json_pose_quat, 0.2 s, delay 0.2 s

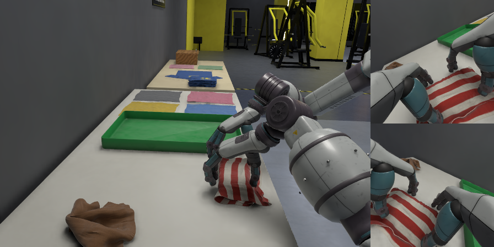R 607 -75 44, -1 19 -98, 100 8 0, 91, tips 22 4 154, 30 114 156, 6 115 155. L 613 47 41, -3 -20 -98, -99 12 0, 89, tips 21 -5 154, 30 -113 155, 6 -116 155. Base. Camera 701 849 465, 6 -95 -32, -100 -7 2
{"right": {"position": [0.607, -0.075, 0.044], "rotation": [0.070, -0.676, -0.731, -0.066], "gripper": 0.091, "thumb": [0.022, 0.004, 0.154], "index": [0.030, 0.114, 0.156], "middle": [0.006, 0.115, 0.155]}, "left": {"position": [0.613, 0.047, 0.041], "rotation": [0.076, 0.661, -0.744, 0.066], "gripper": 0.089, "thumb": [0.021, -0.005, 0.154], "index": [0.030, -0.113, 0.155], "middle": [0.006, -0.116, 0.155]}, "base": [0.000, 0.000, 0.000]}

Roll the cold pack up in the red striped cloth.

{"right": {"position": [0.608, -0.075, 0.029], "gripper": 0.097, "thumb": [0.022, -0.001, 0.154], "index": [0.030, 0.117, 0.154], "middle": [0.006, 0.116, 0.155]}, "left": {"position": [0.613, 0.048, 0.027], "rotation": [0.075, 0.661, -0.744, 0.067], "gripper": 0.098, "thumb": [0.021, 0.001, 0.154], "index": [0.030, -0.116, 0.155]}}
